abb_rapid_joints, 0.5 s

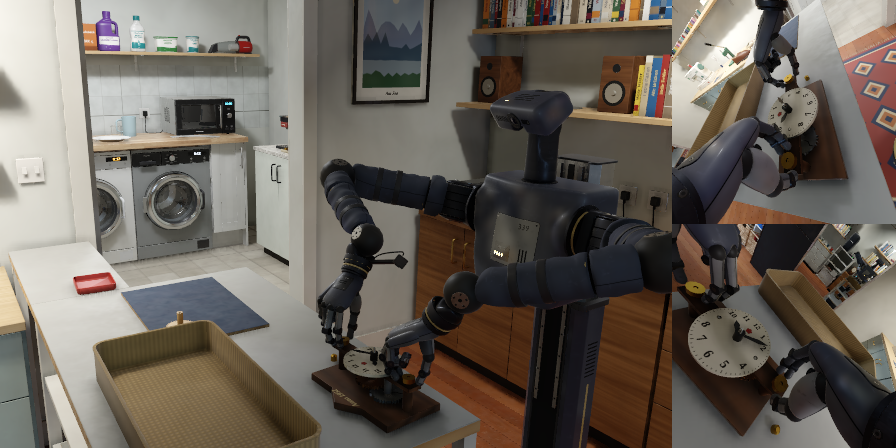R joints 104 42 -113 118 57 -55 71, 518 -106 90, 0 0 -100, 94 33 0, 31, tips 15 23 124, 24 70 126, 6 70 125, -10 41 66, -21 39 60. L joints 107 45 -117 108 102 -35 -9, 508 100 91, 0 0 -100, -43 90 0, 31, tips 15 -23 124, 24 -69 125, 7 -70 125, -10 -40 66, -21 -39 59. Torso joints 635. Base. Camera 1219 915 666, -54 -81 -25, -83 55 1
T_ROB_R: MoveAbsJ [104.2,42.4,-113.4,118.4,56.6,-55.1,70.7], vmax, fine, tool0;
T_ROB_R: g_MoveTo 31.2;
T_ROB_R: Set_thumb [15.1,23.5,124.1];
T_ROB_R: Set_index [24.0,69.6,125.7];
T_ROB_R: Set_middle [6.0,69.7,125.2];
T_ROB_R: Set_ring [-10.1,40.5,66.3];
T_ROB_R: Set_little [-21.4,39.5,59.7];
T_ROB_L: MoveAbsJ [106.6,44.8,-117.4,108.0,101.9,-35.0,-8.6], vmax, fine, tool0;
T_ROB_L: g_MoveTo 31.0;
T_ROB_L: Set_thumb [14.8,-23.4,124.4];
T_ROB_L: Set_index [23.6,-69.3,125.1];
T_ROB_L: Set_middle [6.8,-69.5,124.8];
T_ROB_L: Set_ring [-10.1,-40.4,65.9];
T_ROB_L: Set_little [-21.4,-38.8,59.5];
Set_torso [634.9];
Set_base [0.0,0.0,0.0];

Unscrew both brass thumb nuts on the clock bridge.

T_ROB_R: MoveAbsJ [100.3,27.2,-108.0,112.6,60.7,-91.5,119.1], vmax, fine, tool0;
T_ROB_R: g_MoveTo 31.4;
T_ROB_R: Set_thumb [14.9,23.6,124.2];
T_ROB_R: Set_index [24.0,70.4,125.7];
T_ROB_R: Set_middle [6.0,69.6,125.3];
T_ROB_R: Set_ring [-10.1,40.5,65.9];
T_ROB_R: Set_little [-21.0,39.5,59.5];
T_ROB_L: MoveAbsJ [91.3,36.5,-97.9,85.2,127.4,-70.6,-75.4], vmax, fine, tool0;
T_ROB_L: Set_thumb [15.4,-23.9,123.9];
T_ROB_L: Set_middle [7.0,-68.9,124.8];
T_ROB_L: Set_little [-21.3,-38.8,59.8];
